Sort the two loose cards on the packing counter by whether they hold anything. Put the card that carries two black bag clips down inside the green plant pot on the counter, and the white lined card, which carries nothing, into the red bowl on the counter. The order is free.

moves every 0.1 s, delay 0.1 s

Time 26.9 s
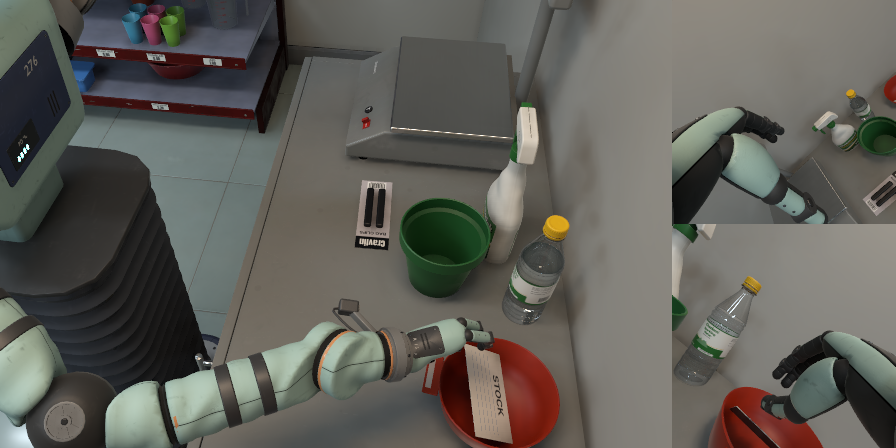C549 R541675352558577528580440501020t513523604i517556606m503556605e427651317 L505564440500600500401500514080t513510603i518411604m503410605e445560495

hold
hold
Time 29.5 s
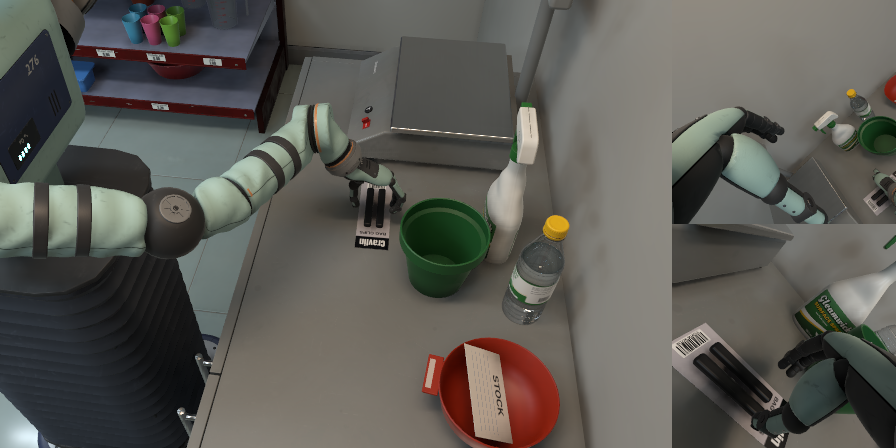C549 R515695432502600500599498489053t513506604i518572606m503572605e443642377 L505564441500600500401500514080t513510603i518411604m503410605e445560495

hold
hold
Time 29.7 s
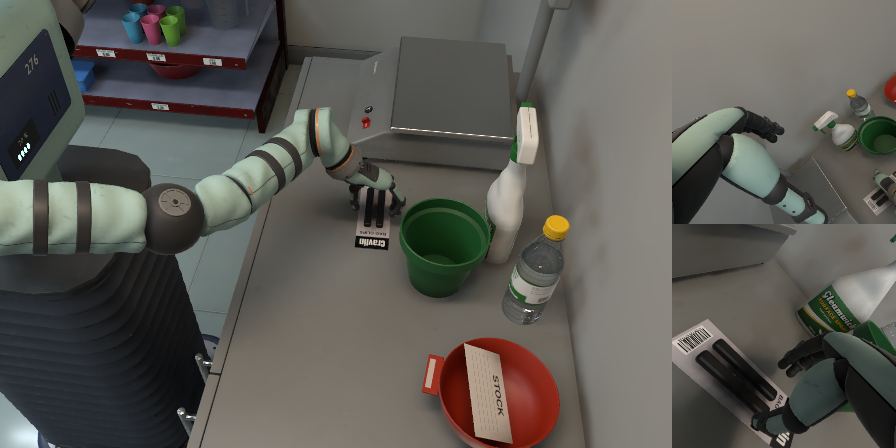C549 R515696432502600500599498489053t513506604i518572606m503572605e443641378 L505564441500600500401500514080t513510603i518411604m503410605e445560495

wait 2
R498498498
R498497497
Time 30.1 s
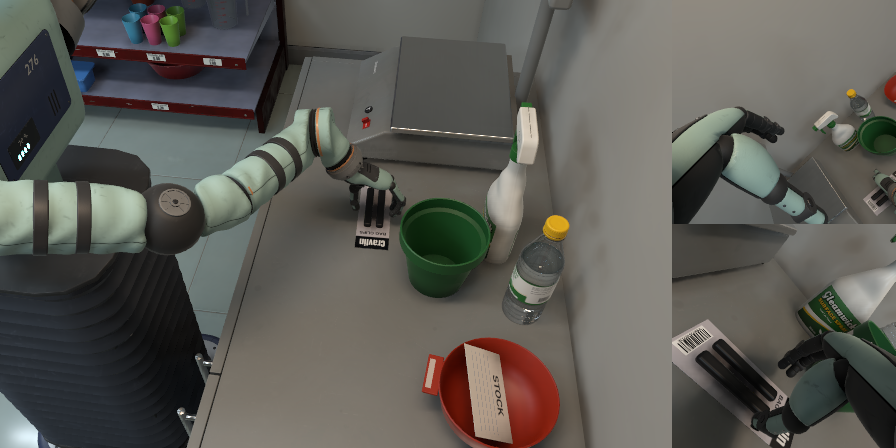C549 R516696432502600500599498489053t513506604i518572606m503572605e444641378 L505564441500600500401500514080t513510603i518411604m503410605e445560495

hold
hold
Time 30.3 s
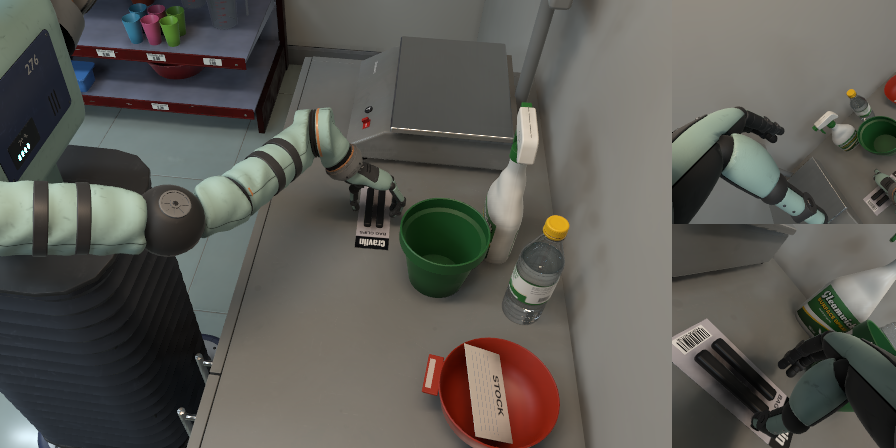C549 R515696432502600500599498489053t513506604i518572606m503572605e444641377 L505564441500600500401500514080t513510603i518411604m503410605e445560495

hold
R499502499500500501500
